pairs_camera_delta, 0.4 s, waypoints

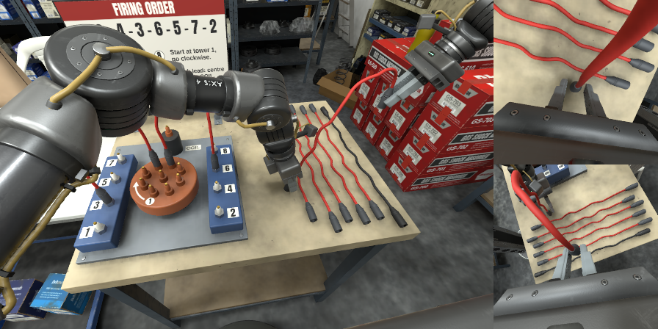R 341 -159 533, -56 55 63, 3 -74 67, 18. L 117 47 605, 30 63 72, 24 68 -69, 32. Base. Head -10 48. Camera 512, 0 -67 -74

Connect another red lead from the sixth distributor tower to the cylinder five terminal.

R: position x=+0 y=-1 z=+0 rotation rx=+0.0 ry=-0.1 rz=+0.0 grip=-18 | L: position x=+0 y=+1 z=+1 rotation rx=+0.0 ry=+0.4 rz=-0.4 grip=-32 | base forward=+0 left=+0 turn_left=+0.0
